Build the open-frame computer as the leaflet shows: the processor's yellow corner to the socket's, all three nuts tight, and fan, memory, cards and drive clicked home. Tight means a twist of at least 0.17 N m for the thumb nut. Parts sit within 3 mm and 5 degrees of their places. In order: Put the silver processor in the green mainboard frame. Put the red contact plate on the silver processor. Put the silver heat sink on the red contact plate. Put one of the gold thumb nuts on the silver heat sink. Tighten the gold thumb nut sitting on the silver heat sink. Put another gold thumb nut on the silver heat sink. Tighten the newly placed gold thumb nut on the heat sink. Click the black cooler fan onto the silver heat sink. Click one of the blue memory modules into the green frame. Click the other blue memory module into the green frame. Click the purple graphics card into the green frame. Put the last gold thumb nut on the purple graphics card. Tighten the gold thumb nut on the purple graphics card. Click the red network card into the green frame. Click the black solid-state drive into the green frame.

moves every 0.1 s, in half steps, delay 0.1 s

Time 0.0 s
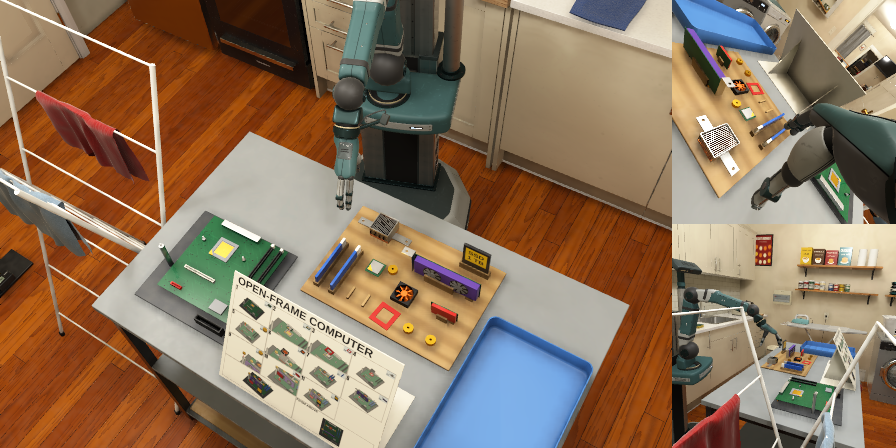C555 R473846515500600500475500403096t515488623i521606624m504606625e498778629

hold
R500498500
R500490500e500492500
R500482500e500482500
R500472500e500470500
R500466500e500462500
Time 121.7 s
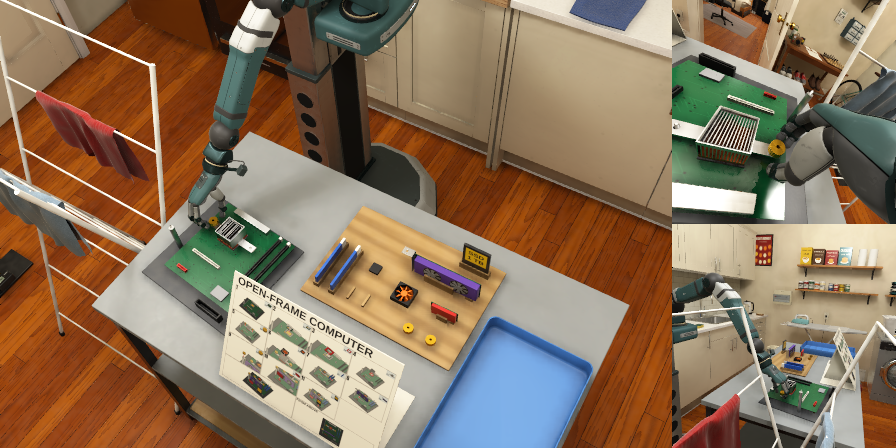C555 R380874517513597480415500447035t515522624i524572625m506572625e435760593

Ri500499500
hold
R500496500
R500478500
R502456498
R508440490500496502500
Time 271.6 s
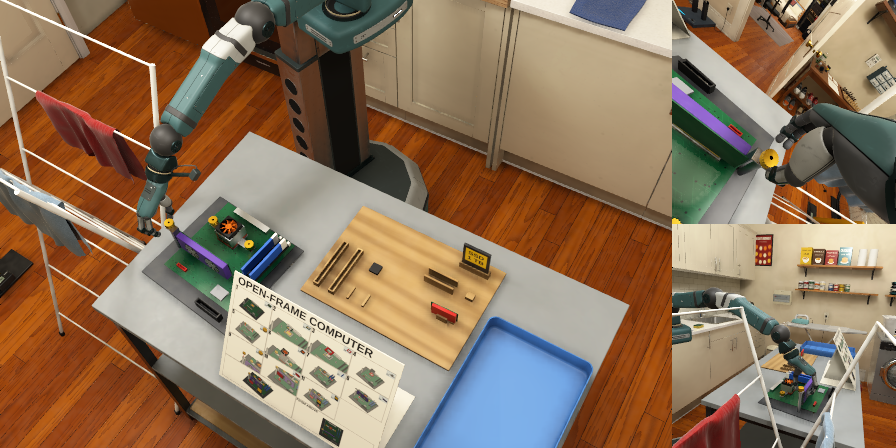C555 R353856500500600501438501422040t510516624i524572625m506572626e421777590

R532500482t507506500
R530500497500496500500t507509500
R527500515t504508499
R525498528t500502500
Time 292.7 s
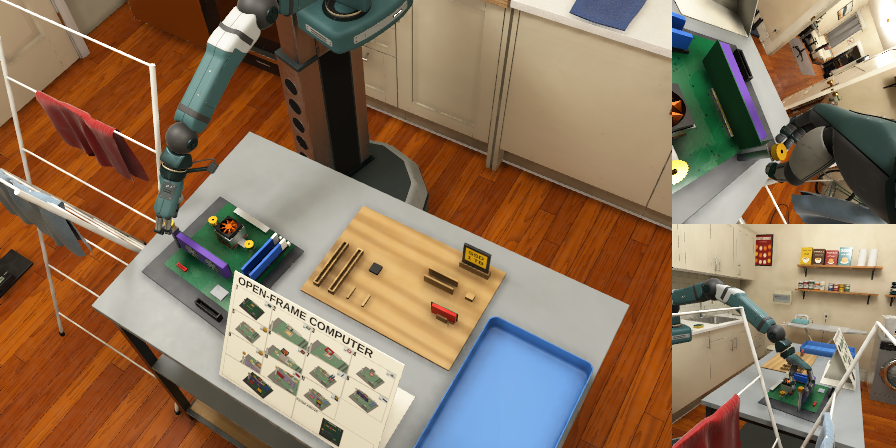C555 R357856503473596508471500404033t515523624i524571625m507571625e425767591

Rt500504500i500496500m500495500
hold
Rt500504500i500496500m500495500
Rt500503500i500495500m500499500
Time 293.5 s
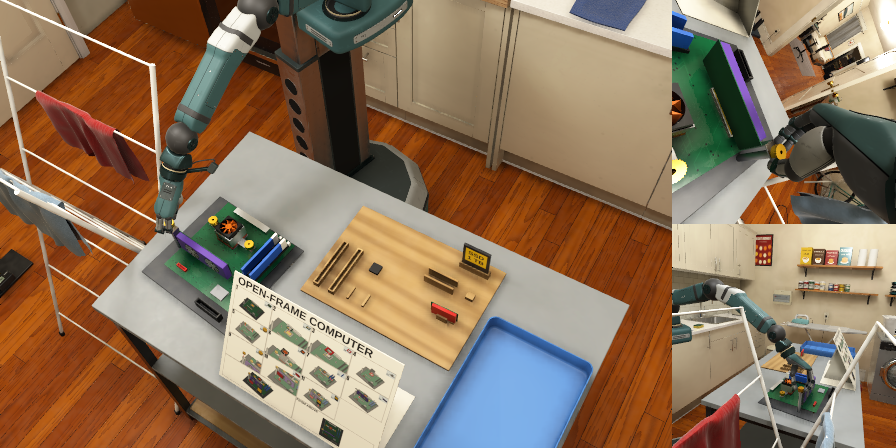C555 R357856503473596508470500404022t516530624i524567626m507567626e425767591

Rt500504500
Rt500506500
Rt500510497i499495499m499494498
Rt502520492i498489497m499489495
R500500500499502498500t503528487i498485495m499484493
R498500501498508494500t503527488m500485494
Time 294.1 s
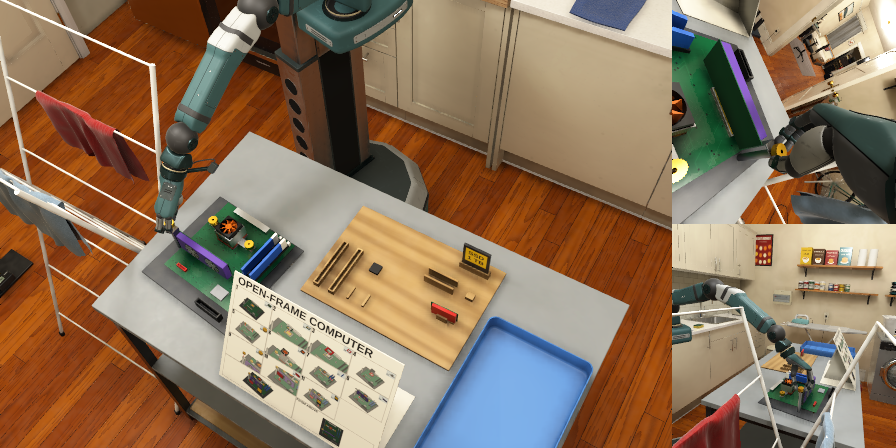C555 R357856503474596508469500405017t516534624i524566625m506566625e425767591

R498500501497516488500t502526489
R496500501493522483500
R494500502493528481500i498486496
R494500502490530480500
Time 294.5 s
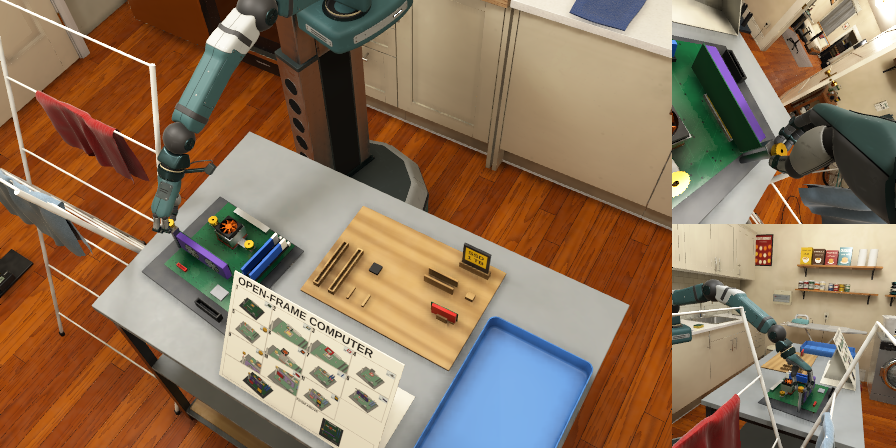C555 R357856503487599507454500411016t515534624i524565625m507566625e424768591

R495502504490530480500
R495502504489530482500
R493502506489530482500
R492502509487530483500
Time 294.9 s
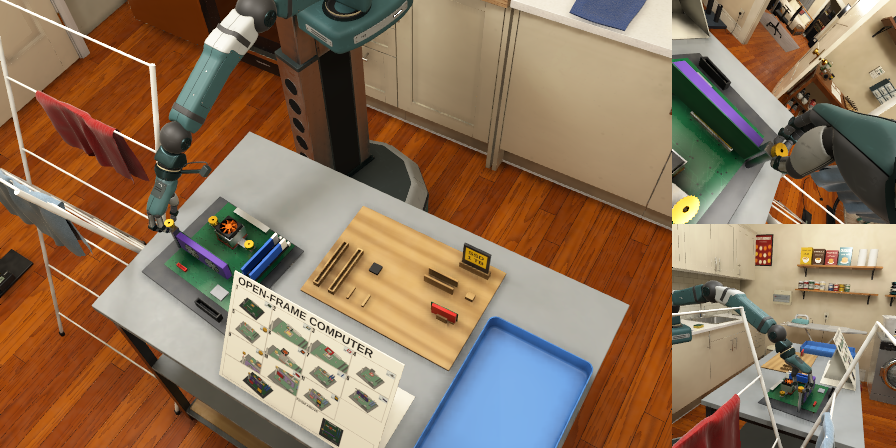C555 R357856503499600501439500421015t512535624i525564625m507566625e423769592

R492502509485530484500t507526489i497488496
R492502509485530485500
R493502510485528485500
R493502510487524489500t510526489
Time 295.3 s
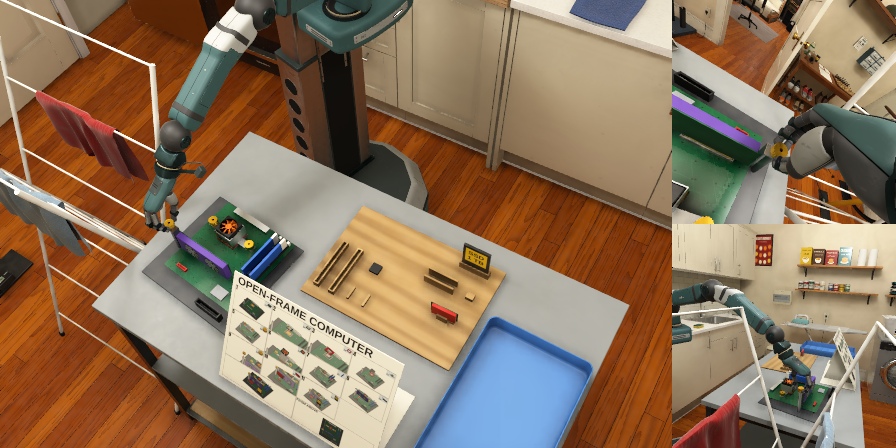C555 R357856504509599488423500437015t511535623i525565625m507566625e422767593

R493502510489520491500
hold
Rt511525489i497486495
hold
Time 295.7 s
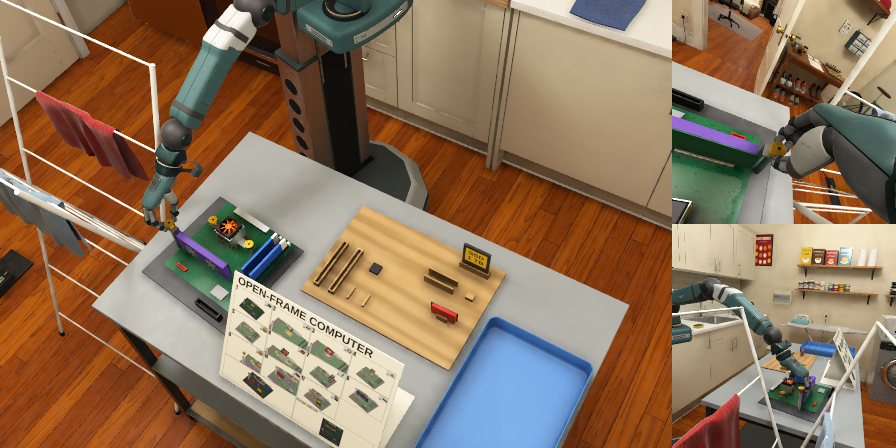C555 R356857505512598484419500442014t514535624i525567625m507562624e422766593

Ri497484495m499492497
R500500500t505519493i497487496m499494498
Rt502507498i499496499m500498499
Rt500499500i500501500m501501500
Rt500497500i500503500m501503500
Rt500495500i500505500m500505500
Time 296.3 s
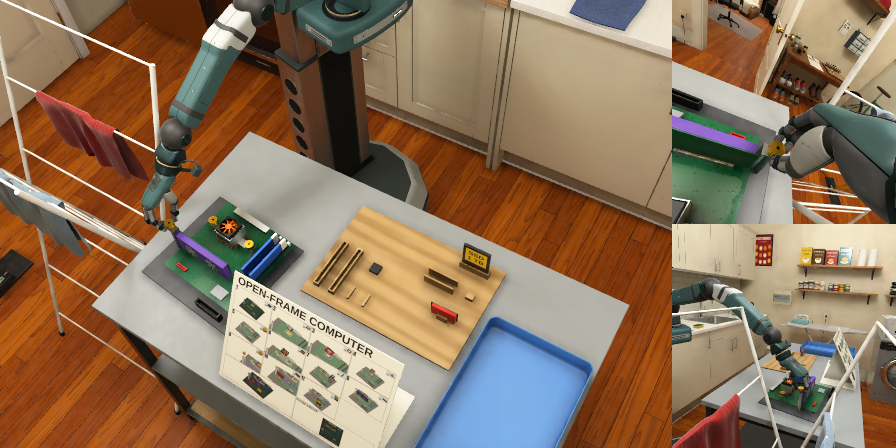C555 R356857505512598484419500442018t514533624i525569626m507563624e422766593

Rt501488500i499508500m500510501
Ri499504500
Ri499499500m500504501
Rt500498501
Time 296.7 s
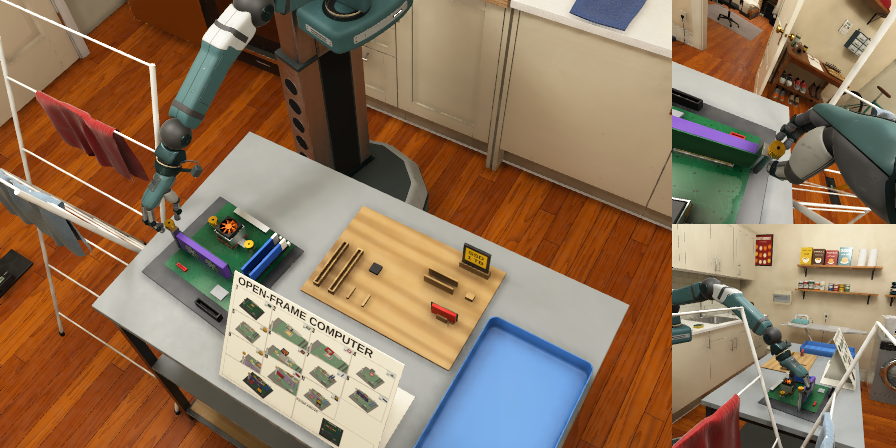C555 R356857504512598484419500442036t515523624i524575626m507572625e422766593

Rm499499500
hold
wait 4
R499500502
hold
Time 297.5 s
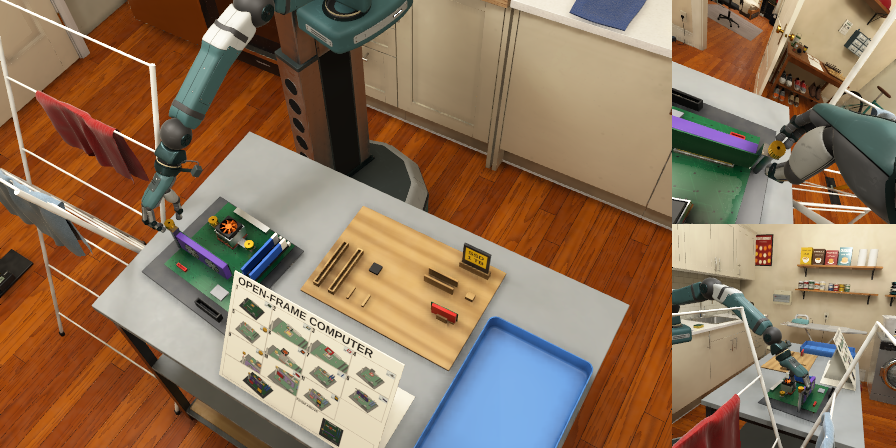C555 R356857505512598484419500442035t515522625i524572626m506572625e422766593

hold
hold
R501498498504492505500t500501499i500499499m500499500
R501498498507484510500
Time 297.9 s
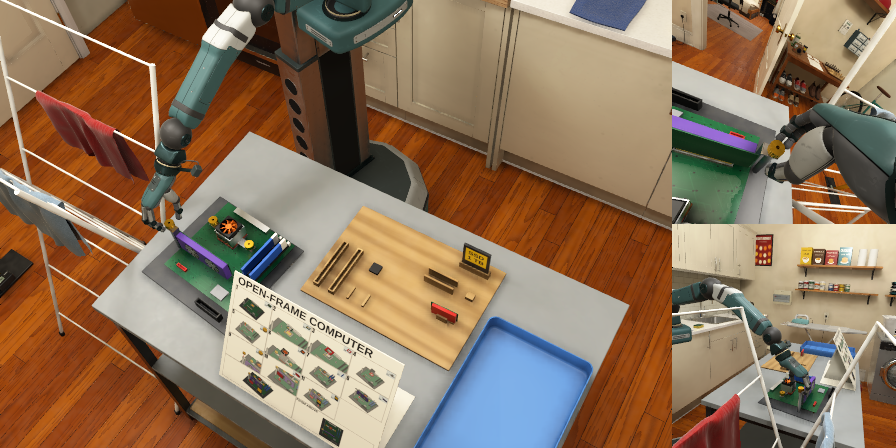C555 R356857505511598485420500440034t515522625i524572625m506571625e422766593

R503498497510476514500i500499500
R503500497513474515500
R505498494513472517500
R505498494514470519500
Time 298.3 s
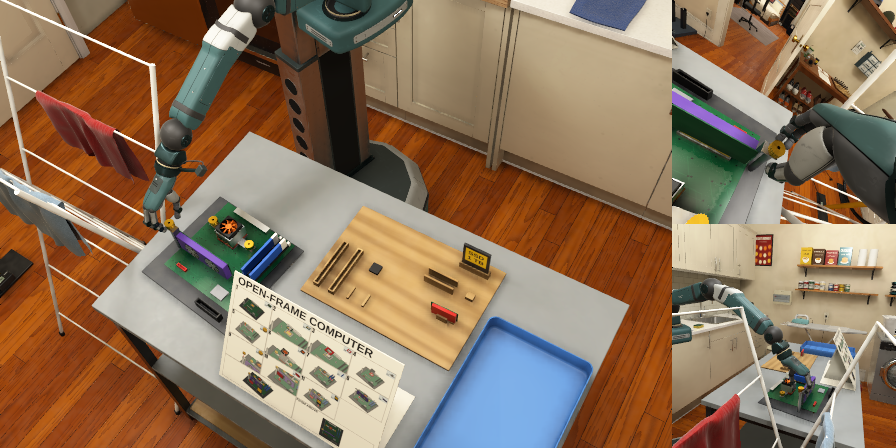C555 R356856504502600494432497427033t515523624i524571625m506571625e423767593

R505498496514470519500
R504500499513472517500
R503500497513472517500
R503500497514470519500
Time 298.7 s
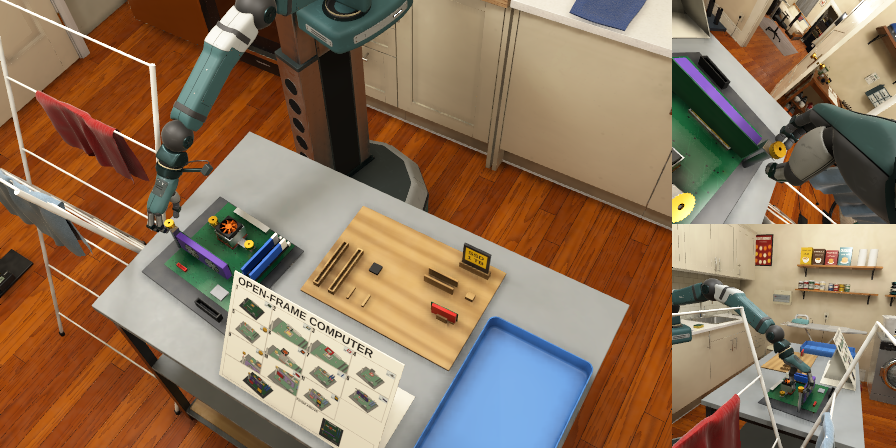C555 R357856504489599503449497414033t515523624i524571625m506571625e423767592

R505500496511472518500
R506498498511474518500
R504498499510478514500
R502500499507482510500
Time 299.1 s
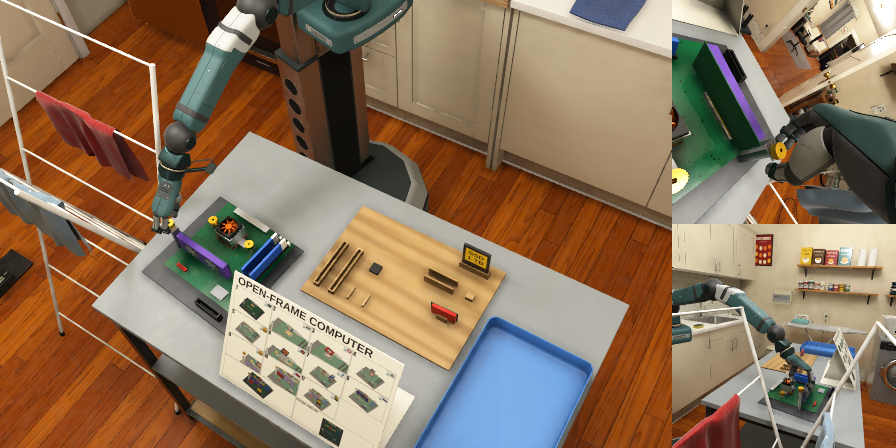C555 R357856504477597508466499406033t515523624i524571625m506571625e424767591

R502500499504490505500
R502500499
R500500500500500500500
R500500500t500504500i500495500m500496500
hold
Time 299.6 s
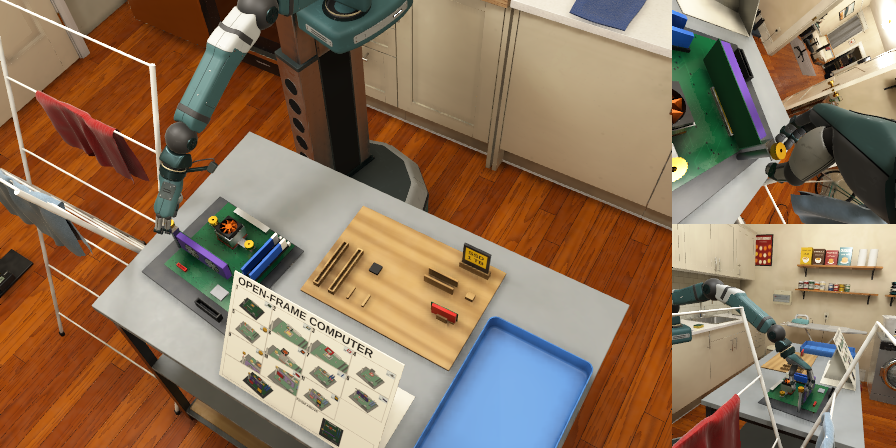C555 R357856504474596508470500404032t515523624i524571625m506571625e424767591

Ri500495500m500496500
Rt500503500i500500499m500495500
Rt500503500i500501499m500498500
Ri500501500m500501500
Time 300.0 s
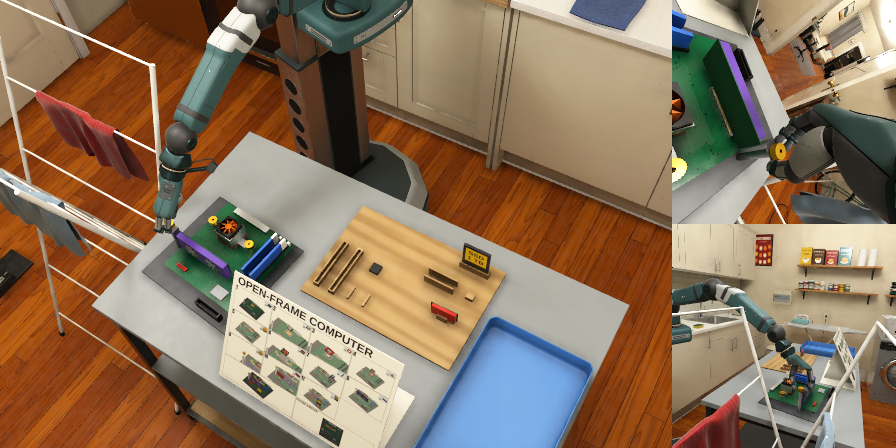C555 R357856503474596508470500405024t515527624i524568625m506566626e424767591

Rt500503500
Rt500503500i500501500
hold
Rt500503501
hold
Rt499504500
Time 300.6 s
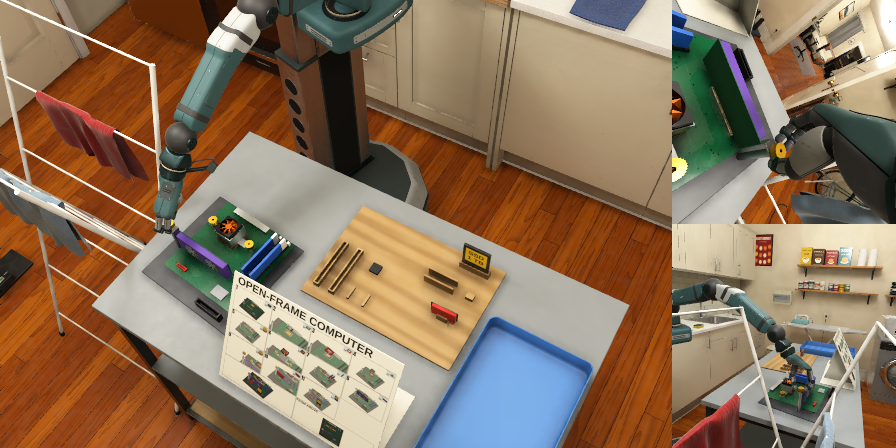C555 R357856504474596508470500405021t516532625i524570625m506568626e424767591

Rt500504499i499499500m500498499
Rt501510496i499495499m500494498
Rt501512496i499494499m500493498
R498500501498508494500t501513496i499494499m500493498
R498500501494516487500t502516494i499493498m500492497
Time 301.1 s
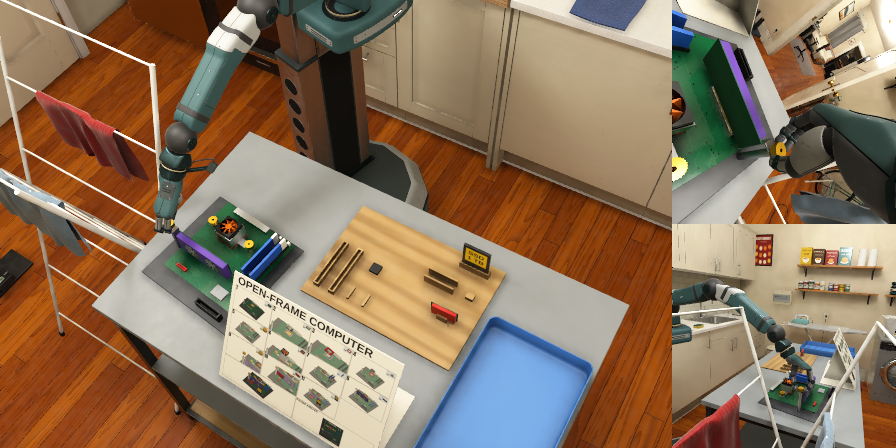C555 R357856504475596509469500405018t515534624i524568625m506566625e424767591

R496500501493524483500t502518493i499492498m500491497
R494500502493528481500t503519493
R494500502490530480500i499491498m500490497
R494502502488530481500t504522492i498490498m499489496
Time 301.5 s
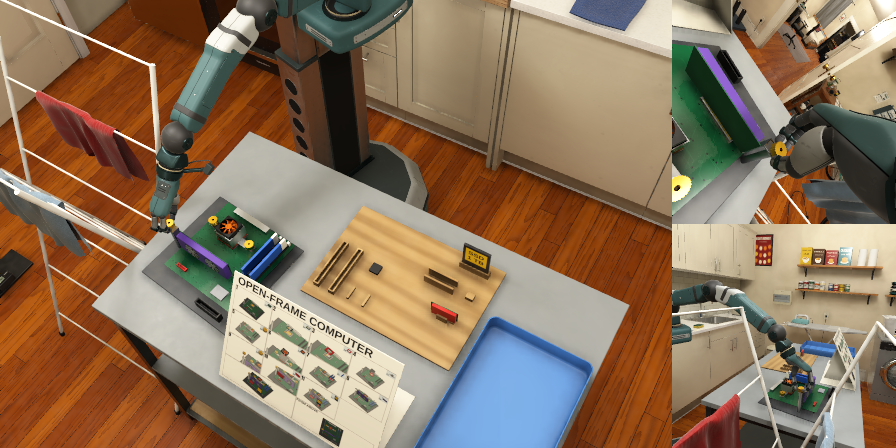C555 R357856504489599506452500412016t513535624i524567625m507565625e423769591

R493502504489530482500t506525490i498489497m499488495
R493502504489530482500t507526489
R493502506487530483500t509526489
R491502507485530484500i498489497
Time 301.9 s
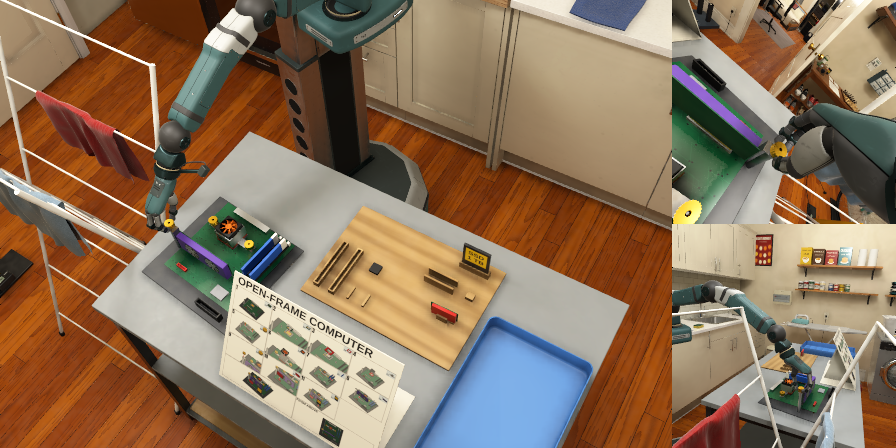C555 R357856504502600498435500424014t511536623i524566625m506564624e422769592

R492502509485530485500
R493502506483528486500
R495502506487524489500t510524490i497486496m500493498
R497500503490518493500t510523490i497485495m500497500
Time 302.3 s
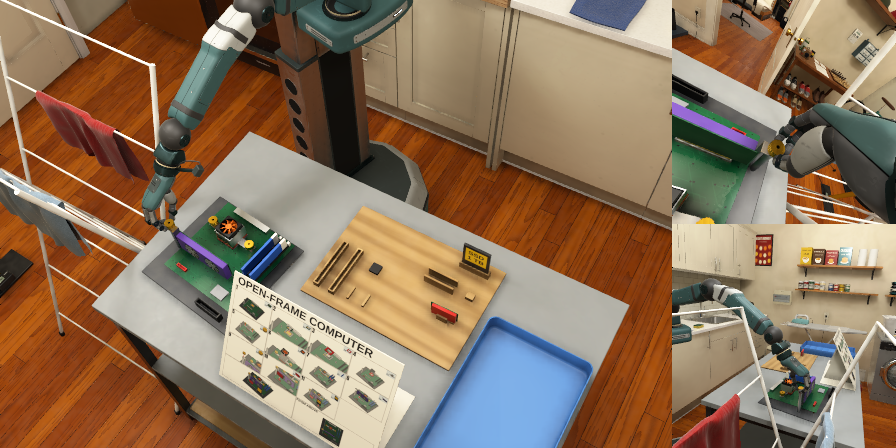C555 R356857505510599487421500439009t512539623i525568625m506557621e422766593

R498500499494510495500i497484495m500501501
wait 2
Rt509517493i497488496
Rt503506498i499496499
Rt500499500i500501500m500501500
Rt500497500i500503500m500503500
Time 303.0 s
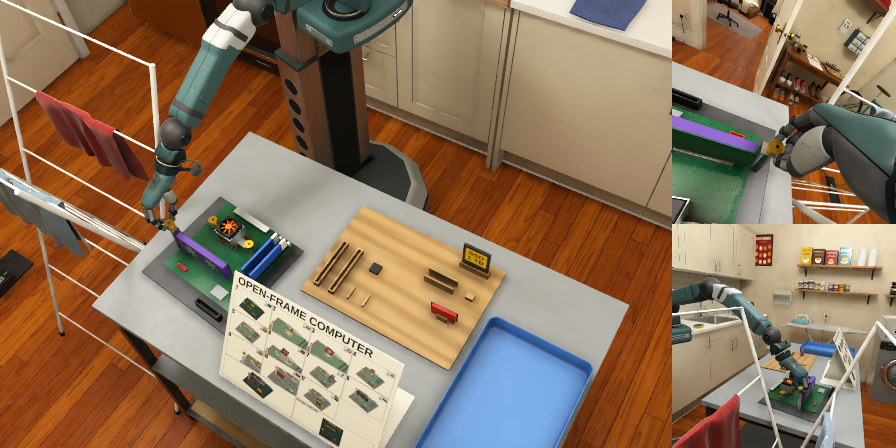C555 R356857505512598484418500442010t511538623i525569625m505557622e422766593

Rt501496500i500505500m500506501
Rt503486501i500508500m500513502
Rt504484501i499503500m501512502
Rt503488501i499498500m501507502
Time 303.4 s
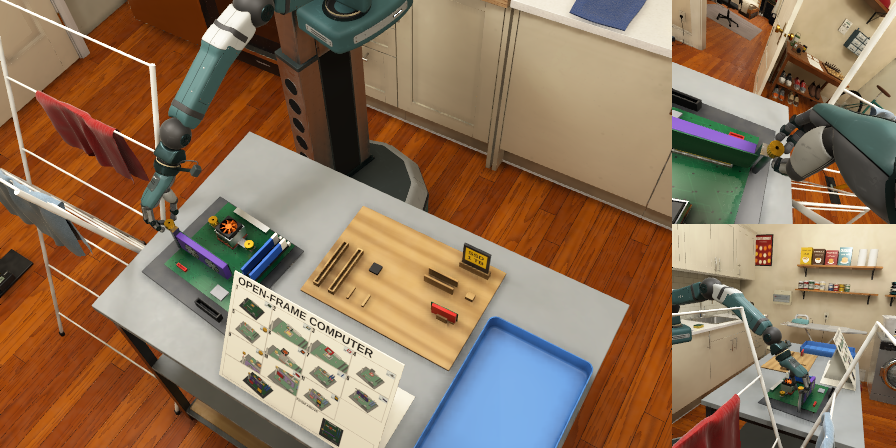C555 R356857505512598484418500442028t513528624i525576625m506567624e422766593

Rt501496500
Rt500501500
R501500502i500499500
hold
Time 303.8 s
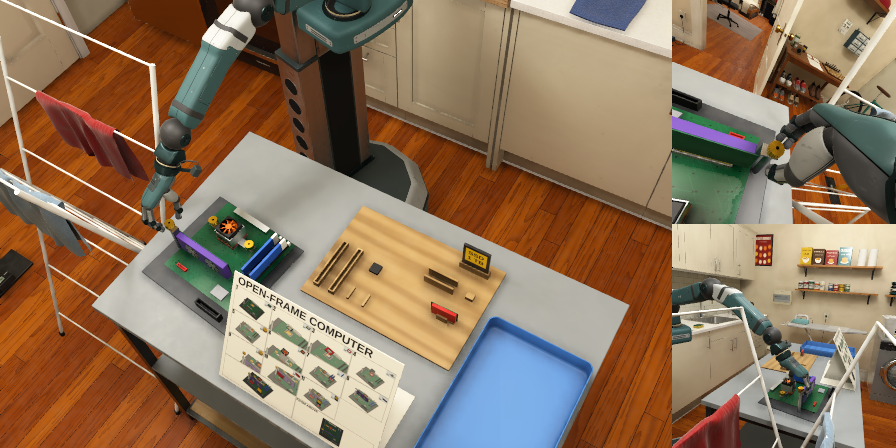C555 R356857505512598484419500442035t515522624i524572625m506571625e422766593

Rm500501500
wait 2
R501498498504492505500t501502500i500498500m500498500
R503498497507484510500t501508499i499496499m500496499
R503498497510476514500t501503500i500498500m500498500
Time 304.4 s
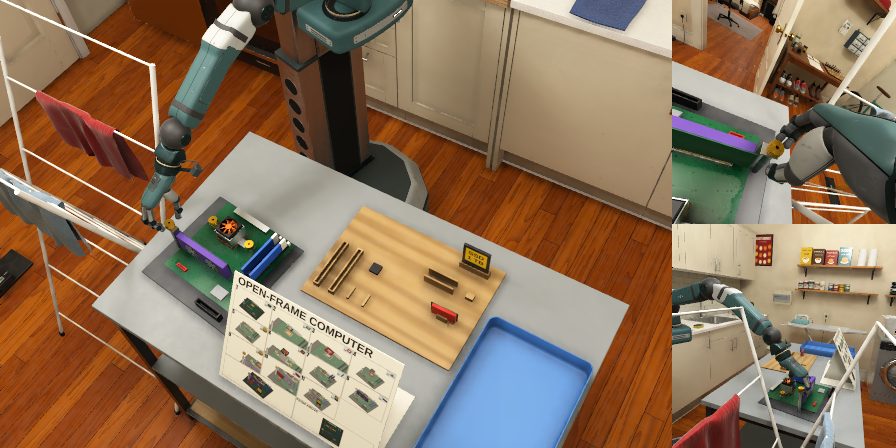C555 R356857505509599487422499438030t515525624i524570625m506570625e422766593

R503500497513472517500t500498500i500501500m500501500
R505500494513470517500
R505498494513472517500
R505498496513472517500
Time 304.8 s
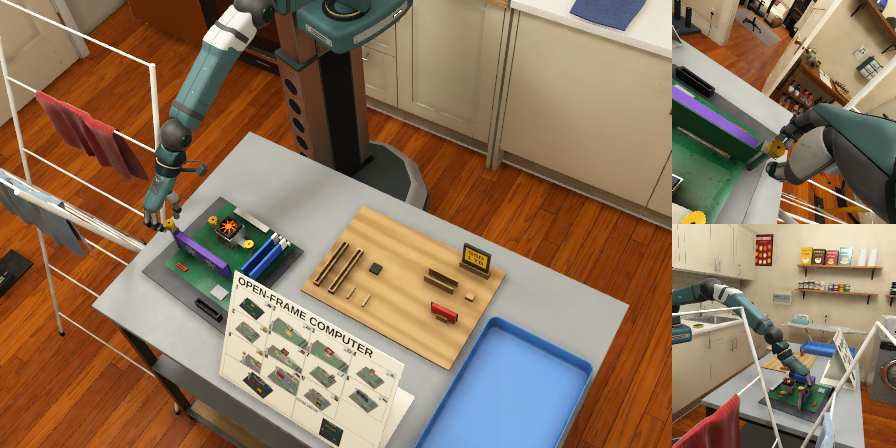C555 R356856504500600496434497425032t515523624i524571625m506571625e423767592

R505498496513470517500
R505500496514470519500
R505500496512472519500
R504500499511472518500
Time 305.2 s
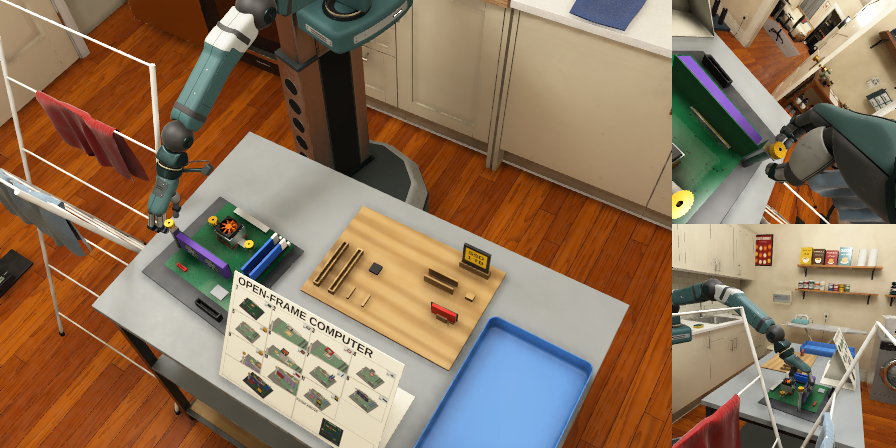C555 R357856504487599504452497412033t515523624i524571625m506571625e424767592

R503498497511474518500
R503500497510478514500
R503500497509482510500
hold
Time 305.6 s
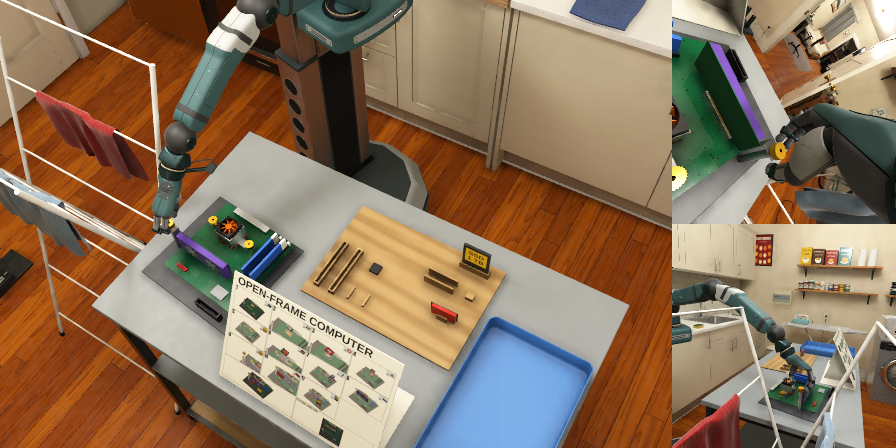C555 R357856504476597508468500405033t515523624i524571625m506571625e424767591

R502498499501496502500
hold
Rt500504500i500496500m500495500
hold
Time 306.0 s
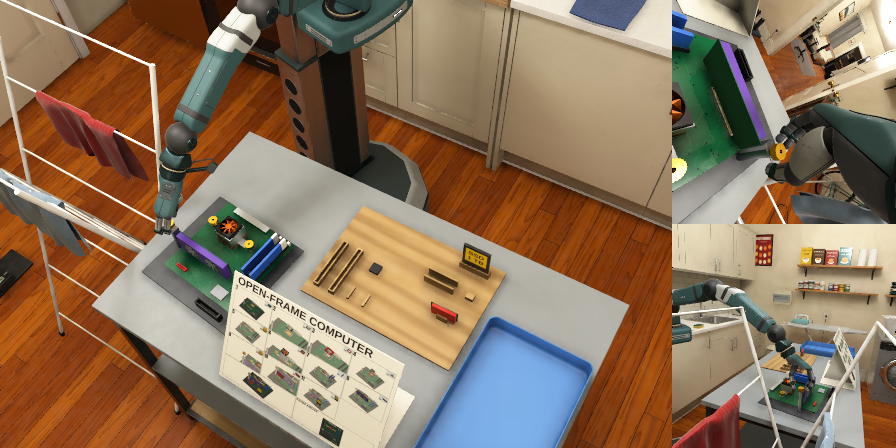C555 R357856503474596508471500404033t515523624i524571625m506571625e424767591

Ri500496500m500495500
R501500502500500500500t500503500i500496500m500495500
Ri500498500m500501500
Rt500503501i500501500m500501500
Ri500501500
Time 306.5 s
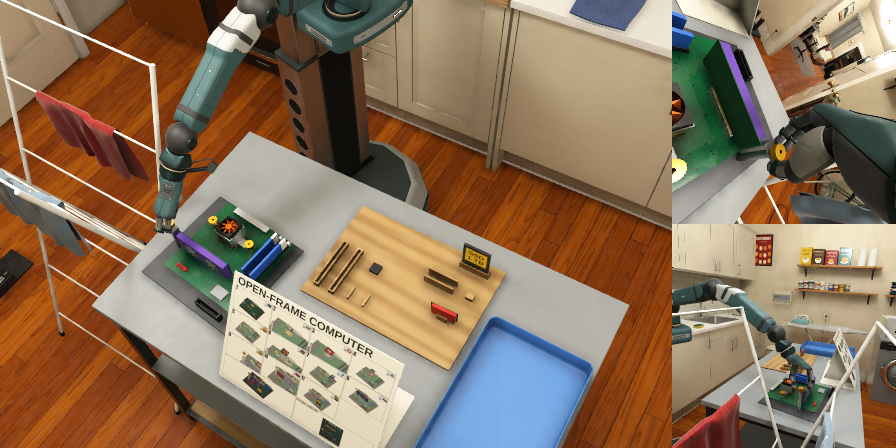C555 R357856503473596508471500404024t515528624i524567626m507567626e425767591

Rt500504500
Rt500505500
Rt500505500
R500500500t500504500
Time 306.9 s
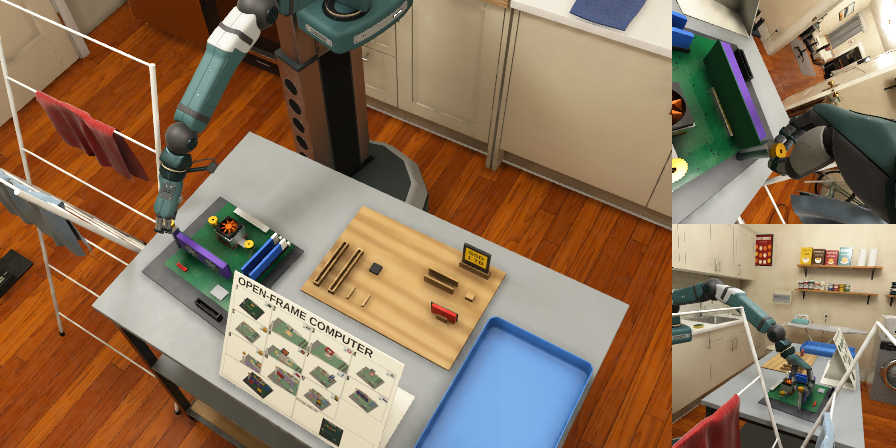C555 R357856504474596508470500404020t515533625i524568626m507568626e424767591

Rt501509497i499494499m500494498
Rt502519493i498489497m499489496
Rt503527488i498485495m499486494
R500500500499504496500
R498500501497512490500i498486496m500486495
R496500501494520485500
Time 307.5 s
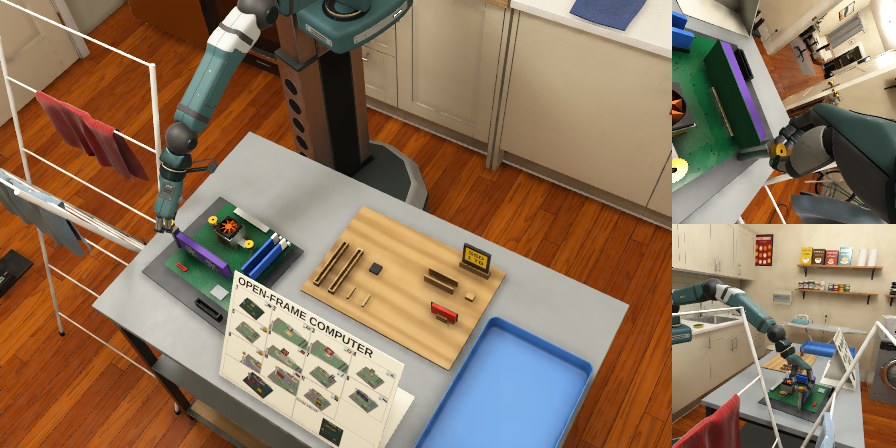C555 R357856503475597508469500405016t514534624i524566625m506566625e424767591

R494500502493526481500
R494502502490528480500
R494502502490530480500
R495502504489530482500t507527489m499487495
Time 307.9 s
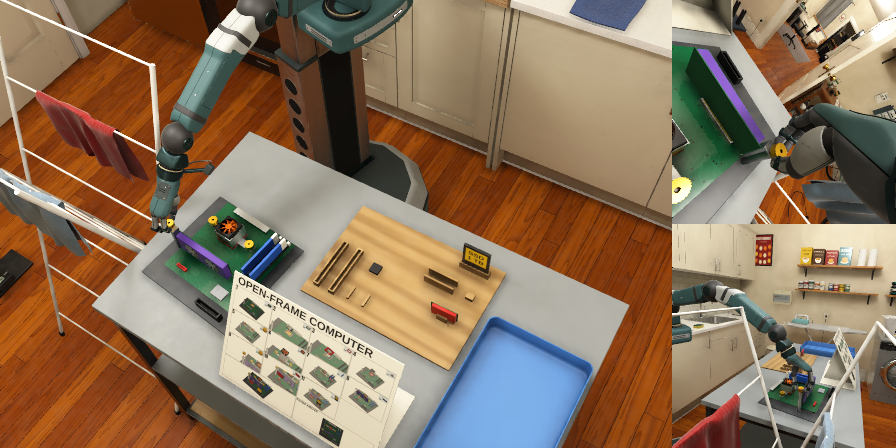C555 R357856503489599506452500412016t512534624i524565625m507565625e423769591

R495502504489530482500
R495502504487530483500
R495502504487530483500t509527489
R493502506485530484500
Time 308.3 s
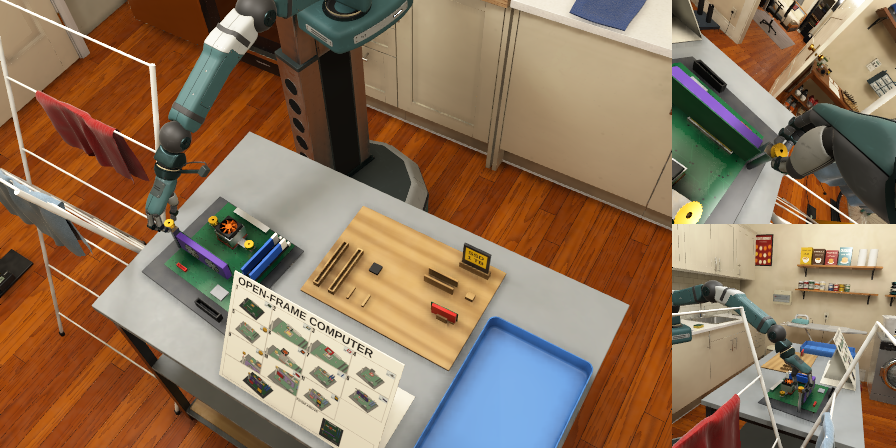C555 R357856503503600497433500426015t511534624i524564625m506565625e423769592

R494502508485530485500
R494502508486526487500t510527489
R495504506489522491500
R495502506492514494500t512526489i497487496
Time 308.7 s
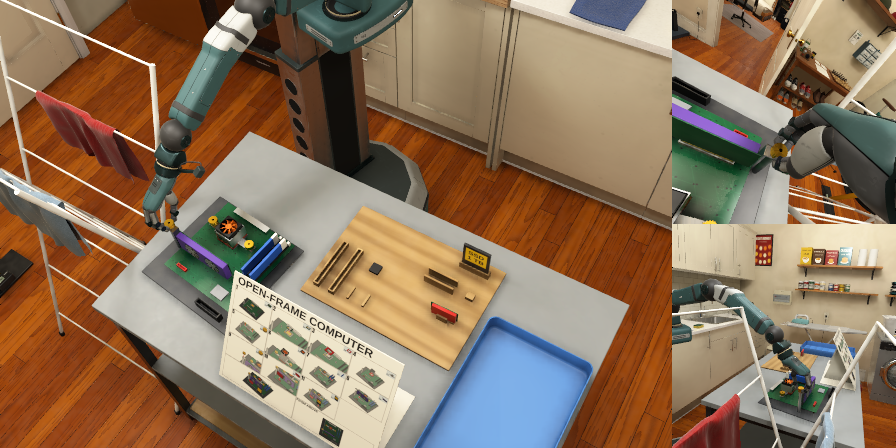C555 R357856504510599487422500438015t511535624i524565625m506565625e422767593

hold
hold
R497502503500502500500t512526488i497485494
R499502498
